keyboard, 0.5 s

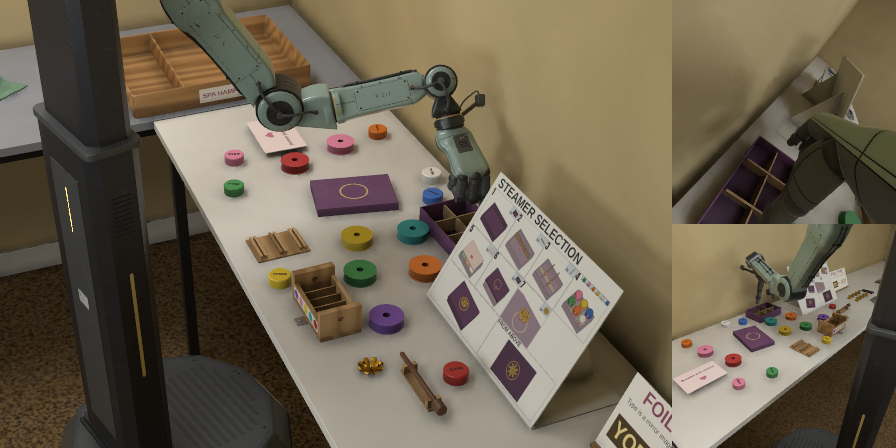R 281 1285 2019, -2 100 4, 40 4 -91, 83, tips 20 -13 148, 20 125 148, 8 53 90, -13 48 80. Base. Camera 1390, 0 55 83, 100 0 0

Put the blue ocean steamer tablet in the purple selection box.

> a22 f4 w34 i3 e1 l9 x28 thumb 0 19 1 index 0 -17 2
